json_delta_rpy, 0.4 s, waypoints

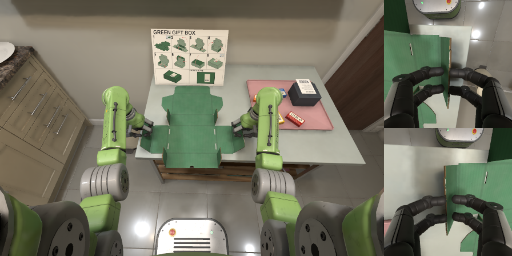R 528 -235 57, 1 16 -99, 0 99 16, 8, tips 18 -10 127, 18 15 131, -18 15 130, -18 -10 127. L 529 230 56, 1 -17 -99, 0 99 -17, 8, tips 18 9 126, 18 -15 130, -18 -14 130, -18 9 127. Base. Head 0 57. Camera 99 -1 773, 54 0 -84, 0 -100 0

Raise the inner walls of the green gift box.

{"right": {"position": {"x": 0.3, "y": 31.0, "z": 8.4}, "rotation": {"roll": 0.6, "pitch": 0.4, "yaw": -0.1}, "grip": 0.06, "thumb": {"thumb_x": 0.0, "thumb_y": 0.3, "thumb_z": 3.0}, "index": {"index_x": 0.0, "index_y": -0.4, "index_z": 0.1}, "middle": {"middle_x": 0.0, "middle_y": 0.1, "middle_z": -0.1}, "ring": {"ring_x": 0.0, "ring_y": -0.4, "ring_z": 3.0}}, "left": {"position": {"x": -0.1, "y": -27.9, "z": 8.3}, "rotation": {"roll": -0.4, "pitch": 0.5, "yaw": 0.0}, "grip": 0.07, "thumb": {"thumb_x": 0.0, "thumb_y": 1.2, "thumb_z": 3.1}, "index": {"index_x": 0.0, "index_y": 0.6, "index_z": 0.5}, "middle": {"middle_x": 0.0, "middle_y": -0.1, "middle_z": -0.1}, "ring": {"ring_x": 0.0, "ring_y": 1.1, "ring_z": 3.1}}, "base": {"forward": -0.2, "left": 0.1, "turn_left": 0.0}}
